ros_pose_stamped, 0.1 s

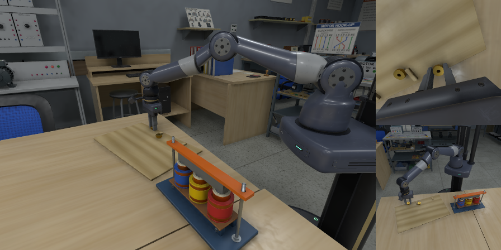R 685 -234 783, 0 0 -100, 54 -84 0, 26. Base. Camera 540 636 1160, -2 -92 -39, -100 2 1
pose: {position: {x: 0.6846, y: -0.2335, z: 0.7834}, orientation: {x: -0.960, y: -0.280, z: 0.000, w: 0.001}}
gripper: {position: 0.0261}
base: {forward: 0.0000, left: 0.0000, turn_left: 0.000}

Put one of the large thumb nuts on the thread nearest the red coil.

pose: {position: {x: 0.6842, y: -0.2332, z: 0.7904}, orientation: {x: -0.960, y: -0.280, z: 0.000, w: 0.001}}
gripper: {position: 0.0182}
